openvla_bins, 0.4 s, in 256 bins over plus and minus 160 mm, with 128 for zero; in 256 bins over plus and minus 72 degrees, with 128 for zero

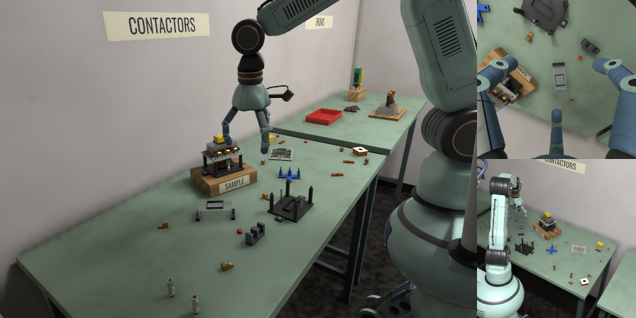R 37 -49 781, 6 90 44, -58 39 -72, 109, tips 0 -65 147, 53 31 147, -53 31 147. Base. Camera 512, -3 -91 -41

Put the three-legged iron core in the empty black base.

125 201 105 137 131 122 139 128 137 128 118 122 128 138 122 128 128 128 128
